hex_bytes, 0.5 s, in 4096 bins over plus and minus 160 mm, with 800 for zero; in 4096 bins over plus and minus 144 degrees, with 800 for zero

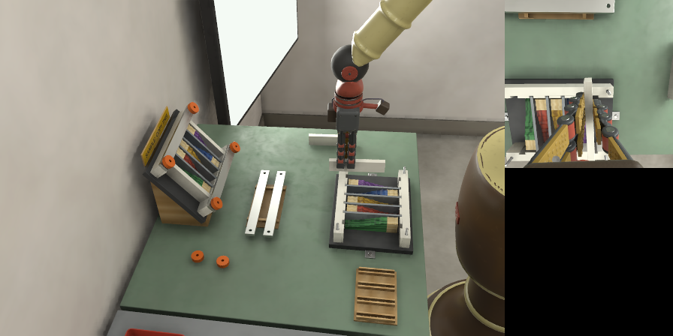R 161 903 1063, 0 100 2, 14 -2 99, 11. Base. Camera 1022, -6 65 76, 100 8 0

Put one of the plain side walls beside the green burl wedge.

6851C286C80680281FF45800800800
